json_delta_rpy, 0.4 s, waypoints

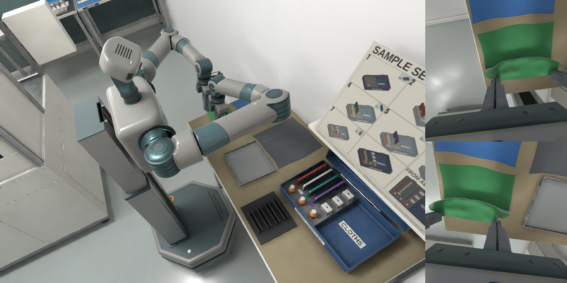R 362 83 97, -17 0 -98, 1 -100 0, 2. L 361 249 97, -17 0 -99, 1 -100 0, 2. Base. Camera 135 -803 1078, 12 63 -77, 90 -40 -18

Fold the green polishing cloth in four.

{"right": {"position": {"x": 5.6, "y": -0.4, "z": -1.1}, "rotation": {"roll": 0.0, "pitch": 1.7, "yaw": 0.0}, "grip": 0.02}, "left": {"position": {"x": 4.6, "y": 0.0, "z": -1.3}, "rotation": {"roll": 0.0, "pitch": 1.7, "yaw": 0.0}}, "base": {"forward": 0.2, "left": 0.1, "turn_left": 0.0}}
